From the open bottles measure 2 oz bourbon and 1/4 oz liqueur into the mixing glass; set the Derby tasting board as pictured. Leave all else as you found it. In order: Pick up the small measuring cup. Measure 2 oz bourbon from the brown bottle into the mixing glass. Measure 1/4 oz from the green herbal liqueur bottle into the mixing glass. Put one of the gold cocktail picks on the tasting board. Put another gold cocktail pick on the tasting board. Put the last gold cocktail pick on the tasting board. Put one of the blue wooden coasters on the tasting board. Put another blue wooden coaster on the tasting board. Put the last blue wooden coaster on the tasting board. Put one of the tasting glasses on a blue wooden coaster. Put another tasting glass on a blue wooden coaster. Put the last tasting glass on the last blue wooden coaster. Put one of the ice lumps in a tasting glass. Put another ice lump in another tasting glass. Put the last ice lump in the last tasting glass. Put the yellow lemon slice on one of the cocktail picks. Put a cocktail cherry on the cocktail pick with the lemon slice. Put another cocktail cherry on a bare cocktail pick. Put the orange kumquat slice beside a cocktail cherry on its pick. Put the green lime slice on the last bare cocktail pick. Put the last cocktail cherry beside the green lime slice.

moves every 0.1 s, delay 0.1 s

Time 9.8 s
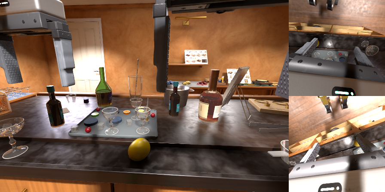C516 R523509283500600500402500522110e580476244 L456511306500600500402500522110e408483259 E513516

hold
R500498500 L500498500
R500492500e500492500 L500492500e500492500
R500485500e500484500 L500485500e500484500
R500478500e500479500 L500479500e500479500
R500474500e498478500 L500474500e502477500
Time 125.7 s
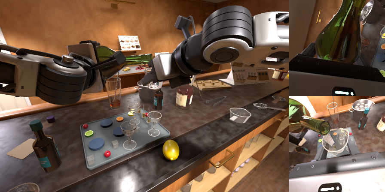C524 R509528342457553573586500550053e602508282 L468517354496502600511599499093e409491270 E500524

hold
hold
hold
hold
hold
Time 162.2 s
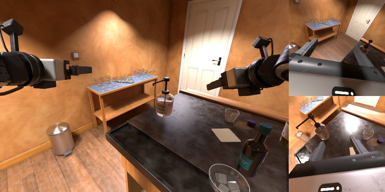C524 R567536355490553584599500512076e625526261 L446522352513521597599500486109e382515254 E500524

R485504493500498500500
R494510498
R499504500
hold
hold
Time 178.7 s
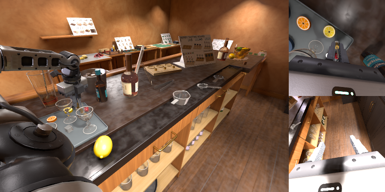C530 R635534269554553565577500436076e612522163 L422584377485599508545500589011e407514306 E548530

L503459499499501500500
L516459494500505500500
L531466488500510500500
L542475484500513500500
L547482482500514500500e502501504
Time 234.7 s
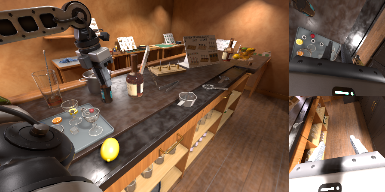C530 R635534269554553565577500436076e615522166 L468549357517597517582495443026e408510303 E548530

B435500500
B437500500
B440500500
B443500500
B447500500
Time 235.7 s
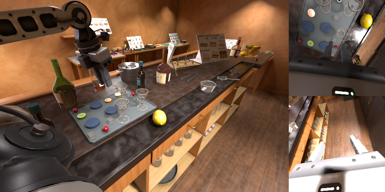C530 R635534269554553565577500436076e614522164 L468549357517597517582495443026e407510302 E548530

B472500500
B476500500
B481500500
B486500500
B491500500
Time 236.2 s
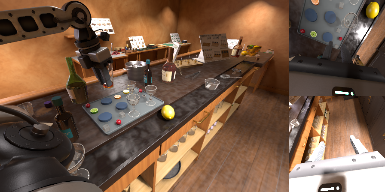C530 R635534269554553565577500436076e613522164 L468549357517597517582495443026e406510301 E548530

B495500500
hold
hold
L504500512501505499540
L508500525503510499540
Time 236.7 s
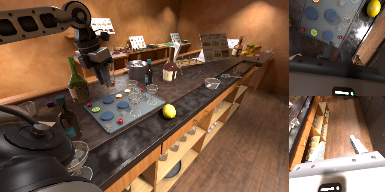C530 R635534269554553565577500436076e612522163 L468549357517597517581496442026e406510301 E548530

L511500536504513498540
L512501541504515498514
L513506543505517498500
L513514541505516498500
L511527533504513498500
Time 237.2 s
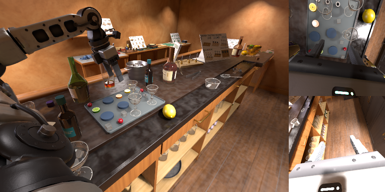C530 R635534269554553565577500436076e612522163 L474551377525595518563498422072e412518315 E548530

L507540523503509499500
L504547512502505500500
L501548504
L500542500
L500532499
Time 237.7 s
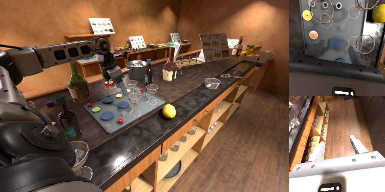C530 R635534269554553565577500436076e612522163 L477573386528594518553500415072e415524321 E548530

L500517500
hold
L500500500
hold
L500501500
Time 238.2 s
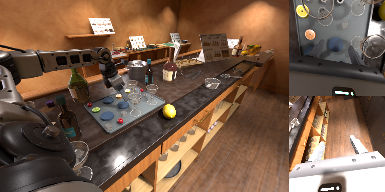C530 R635534269554553565577500436076e612522163 L477579386528594518553500415072e415524321 E548530

L500507500
L500515499501500499500
L500519499
L499518500
L500517500
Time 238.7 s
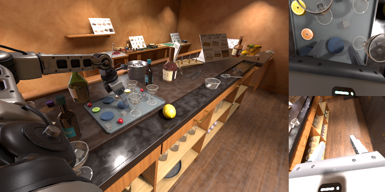C530 R635534269554553565577500436076e612522163 L477585386529594519553500416072e415523320 E548530

L500515500
L500509500
L500503500
hold
hold
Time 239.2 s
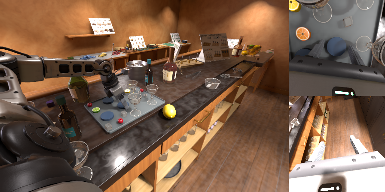C530 R635534269554553565577500436076e612522163 L477591386529594519553500415072e415524321 E548530

L500499500500500500481
hold
hold
hold
hold
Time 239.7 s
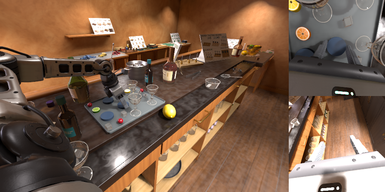C530 R635534269554553565577500436076e612522163 L477590386529594519553500415056e415524321 E548530

L500500500
hold
hold
L500488500
L500475500
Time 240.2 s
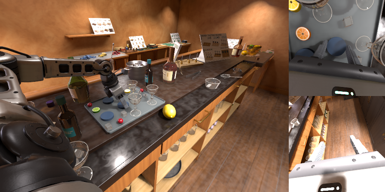C530 R635534269554553565577500436076e612522163 L477590386529594519553500415056e415524321 E548530

L500460500
L500451498500499500500
L498446493500497500500
L497447486500494500500e494492491
L495452476499490500500e491485484
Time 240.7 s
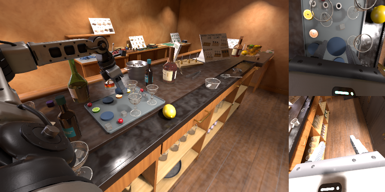C530 R635534269554553565577500436076e612522163 L476566384529594520556500417056e414521318 E548530

L493457469499486500500e489478477
L492461463500484500500e488476472
L493464461500484500500
L493470466499486500500
L494477475499489500500
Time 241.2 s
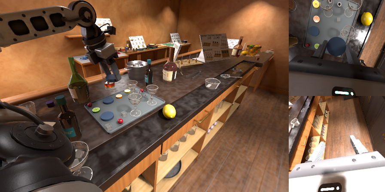C530 R635534269554553565577500436076e612522163 L473545366523594527576500435056e408511306 E548530

L497487486499493500500
hold
hold
hold
hold
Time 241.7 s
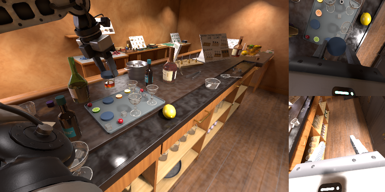C530 R635534269554553565577500436076e612522163 L472540361520594528581500441056e407507301 E548530

B502500500
B506500500
B512500500
B517500500
B522500500
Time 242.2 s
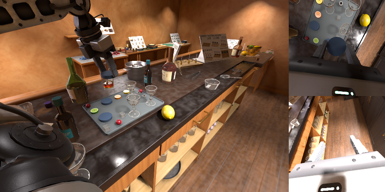C530 R635534269554553565577500436076e612522162 L472540361520594528581500441056e407507300 E548530

B526500500
B530500500
B535500500
B539500499
B543500499
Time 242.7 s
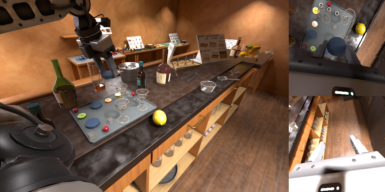C530 R635534269554553565577500436076e611522162 L472540361520594528581500441056e406507299 E548530

B547500500
B551500500
B555500500
B558500499
B561500499
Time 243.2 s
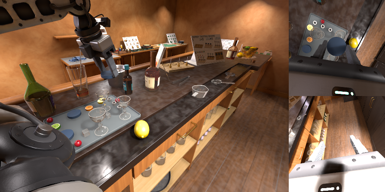C530 R635534269554553565577500436076e610522161 L472540361520594528581500441056e405507299 E548530

B564500500
B566500500
B568500500
B571500499
B573500499
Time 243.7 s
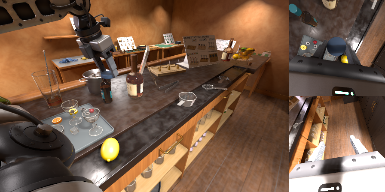C530 R635534269554553565577500436076e609522160 L472540361520594528581500441056e404507298 E548530

B574500499
B575500500
B576500500
B576500500
B576500499
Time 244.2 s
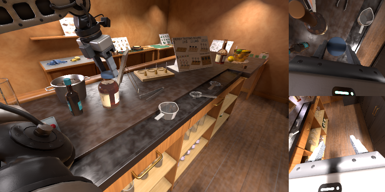C530 R635534269554553565577500436076e609522160 L472540361520594528581500441056e404507298 E548530

B576500499
B576500500
B576500500
B575500500
B573500499
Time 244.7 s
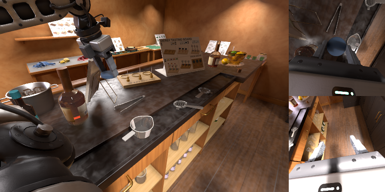C530 R635534269554553565577500436076e609522160 L472540361520594528581500441056e404507298 E548530

B571500499
B569500499
B567500500
B565500500
B562500500
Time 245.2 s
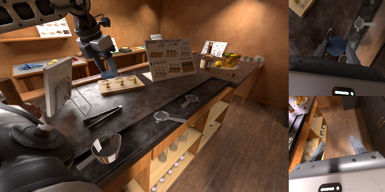C530 R635534269554553565577500436076e609522161 L472540361520594528581500441056e404507298 E548530

B559500499
B556500499
B552500500
B548500500
B544500500
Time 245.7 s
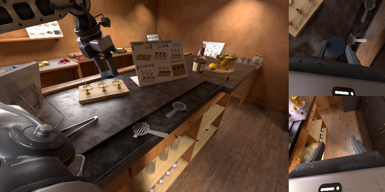C530 R635534269554553565577500436076e610522161 L472540361520594528581500441056e405507299 E548530

B541500500
B537500500
B532500500
B527500500
B523500500
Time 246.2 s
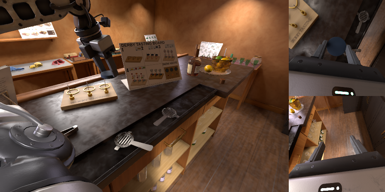C530 R635534269554553565577500436076e611522162 L472540361520594528581500441056e406507300 E548530

B518500499
B513500499
B508500500
hold
hold
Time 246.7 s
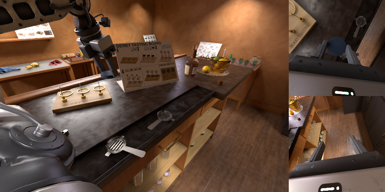C530 R635534269554553565577500436076e612522163 L472540361520594528581500441056e407507301 E548530

hold
L488500507500496500500
L475500516500491500500
L463500523500486500500
L457500527500484500500
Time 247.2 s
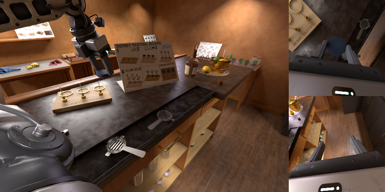C530 R635534269554553565577500436076e612522163 L465540365518594529586500448056e406507299 E548530

L454500529500483500500
L453500530500482501500
L452500529500482501500
L452500529500482501500
L453500529501483500500
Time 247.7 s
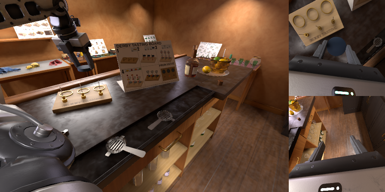C530 R635534269554553565577500436076e612522163 L440540380508594533598499478056e406505298 E548530

L453501529501483501500
L453500529500483501500
L453500530500482501500
L454500530500482500500
L455500529501483500500
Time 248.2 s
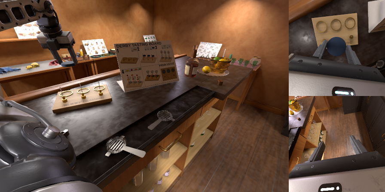C530 R635534269554553565577500436076e612522163 L414540396497594534599500510056e410506306 E548530

L463503523501486501500
L473506517500490501500
L478506514500492501500
L479510514500492500500
L479525513501492500500
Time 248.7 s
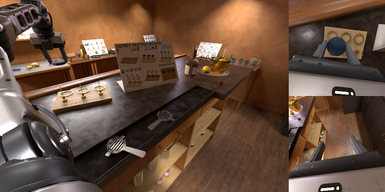C530 R635534269554553565577500436076e612522163 L397542406489594532595500531056e420509320 E548530

L481540511501493501500
L488546507500496501500
L496546503
L500548501
L501551501
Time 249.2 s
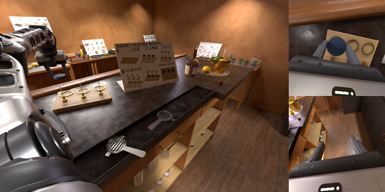C530 R635534269554553565577500436076e612522163 L391564409487594531592500539056e420519324 E548530

L501548501
L501539500
L500523499
hold
hold
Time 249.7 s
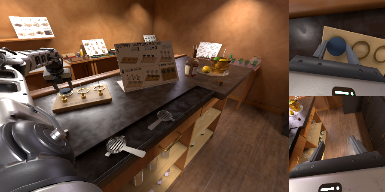C530 R635534269554553565577500436076e612522163 L391583410486594531592500539056e417526323 E548530

hold
hold
hold
Le498505499
hold
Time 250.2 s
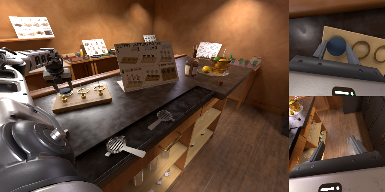C530 R635534269554553565577500436076e612522163 L391583410486594531592501539056e417526323 E548530

Le498507500
hold
Le498508499
hold
Le498508499
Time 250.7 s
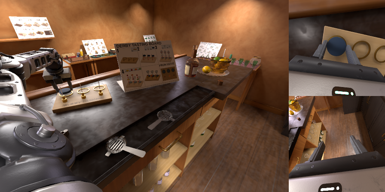C530 R635534269554553565577500436076e612522163 L391583410487594531592500539056e416529322 E548530

hold
Le499506500
hold
Le499505501
hold
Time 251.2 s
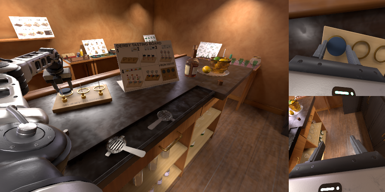C530 R635534269554553565577500436076e612522163 L391583409486594531592501539056e415532322 E548530

Le499506499
Le499507499
Le499506501
hold
L500500501499500499500
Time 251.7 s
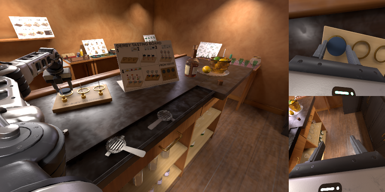C530 R635534269554553565577500436076e612522163 L391583410487594531592500539056e415533322 E548530

L499501500496500498500
L498498502494500498500
L500499500493500498500
L504504496493500497500e536493525
L503507497
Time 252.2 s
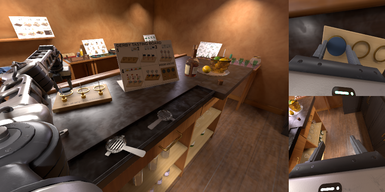C530 R635534269554553565577500436076e612522163 L391583409490597523592500539056e425535330 E548530

L501505499
hold
L500500500
hold
hold
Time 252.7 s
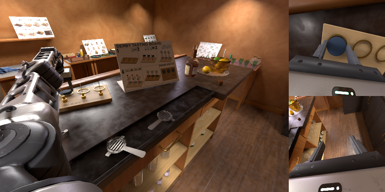C530 R635534269554553565577500436076e612522163 L392585409491597521592500539056e430534334 E548530

hold
L496504502502499501500e488505493
L495504503504499502500e475507484
L498500500504500502500e469500478
L502498498
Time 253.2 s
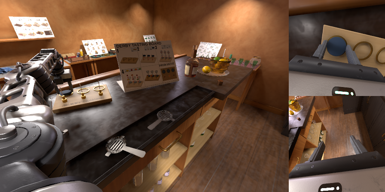C530 R635534269554553565577500436076e612522163 L391586410489596524592500539056e425536331 E548530

L502500498501500500500
L501501501
L499501502
L499501503501501500500
L500501501503500501500
